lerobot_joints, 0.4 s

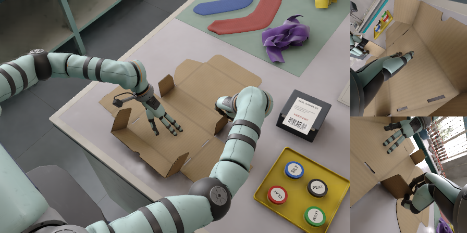R joints 71 32 -46 47 117 -80 -54, 645 -124 49, 21 0 -98, -1 100 0, 0, tips 15 30 90, 18 42 92, 5 36 60. L joints 62 37 -57 92 93 -81 12, 489 50 8, -6 20 -98, -31 93 21, 42, tips 58 -73 73, 29 -123 78, 5 -132 82. Torso joints 250. Base. Camera 140 -480 924, 37 44 -82, 71 -70 -6
{"right_j1.pos": 71.4, "right_j2.pos": 31.6, "right_j3.pos": -46.0, "right_j4.pos": 47.4, "right_j5.pos": 117.2, "right_j6.pos": -79.9, "right_j7.pos": -54.5, "right_grip.pos": 0, "right_thumb_x.pos": 14.8, "right_thumb_y.pos": 30.3, "right_thumb_z.pos": 90.1, "right_index_x.pos": 17.5, "right_index_y.pos": 42.1, "right_index_z.pos": 91.5, "right_middle_x.pos": 5.3, "right_middle_y.pos": 36.5, "right_middle_z.pos": 59.8, "left_j1.pos": 62.2, "left_j2.pos": 36.6, "left_j3.pos": -57.1, "left_j4.pos": 91.8, "left_j5.pos": 92.9, "left_j6.pos": -80.9, "left_j7.pos": 11.9, "left_grip.pos": 52, "left_thumb_x.pos": 57.5, "left_thumb_y.pos": -73.2, "left_thumb_z.pos": 73.1, "left_index_x.pos": 28.9, "left_index_y.pos": -122.9, "left_index_z.pos": 78.0, "left_middle_x.pos": 4.9, "left_middle_y.pos": -131.8, "left_middle_z.pos": 82.1, "t1.pos": 249.7, "forward.pos": 0.0, "left.pos": 0.0, "turn_left.pos": 0.0}

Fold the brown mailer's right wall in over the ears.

{"right_j1.pos": 71.6, "right_j2.pos": 31.4, "right_j3.pos": -46.1, "right_j4.pos": 47.3, "right_j5.pos": 117.1, "right_j6.pos": -80.0, "right_j7.pos": -54.3, "right_grip.pos": 1, "right_thumb_x.pos": 15.6, "right_thumb_y.pos": 38.7, "right_thumb_z.pos": 85.6, "right_index_x.pos": 17.6, "right_index_y.pos": 33.7, "right_index_z.pos": 86.0, "right_middle_x.pos": 5.3, "right_middle_y.pos": 36.5, "right_middle_z.pos": 55.1, "left_j1.pos": 63.2, "left_j2.pos": 35.9, "left_j3.pos": -58.6, "left_j4.pos": 90.3, "left_j5.pos": 94.0, "left_j6.pos": -83.0, "left_j7.pos": 12.3, "left_grip.pos": 33, "left_thumb_x.pos": 57.2, "left_thumb_y.pos": -73.5, "left_thumb_z.pos": 73.4, "left_index_x.pos": 28.5, "left_index_y.pos": -122.6, "left_index_z.pos": 78.4, "left_middle_x.pos": 8.8, "left_middle_y.pos": -112.8, "left_middle_z.pos": 100.0, "t1.pos": 249.4, "forward.pos": 0.0, "left.pos": 0.1, "turn_left.pos": 0.0}
